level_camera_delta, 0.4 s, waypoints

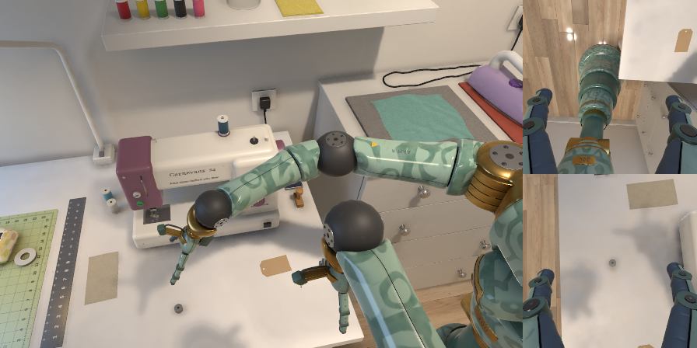R -177 679 393, -54 84 -10, -18 0 98, 83, tips 0 -50 96, 0 49 97. L 108 532 247, 0 100 0, -19 0 98, 83, tips 0 50 96, 0 -49 97. Camera 922, 0 73 68, 100 0 0

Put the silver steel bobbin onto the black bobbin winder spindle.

R500594500500500500500 L500593500500500500500
